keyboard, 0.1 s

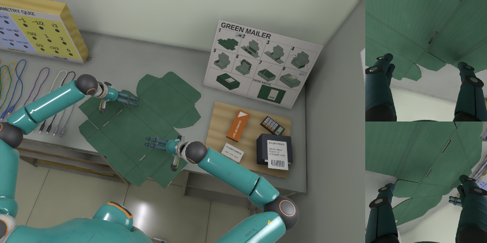R -46 959 338, -47 80 38, -86 -51 0, 126, tips 0 -75 145, 12 74 147, -12 74 147. L -245 962 545, 29 92 27, -94 22 26, 126, tips 0 75 145, 12 -74 146, -12 -74 146. Base. Camera 1855, 2 91 42, 100 -3 0

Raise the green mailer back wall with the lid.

R> a1 s3 L> d6 f6 w13
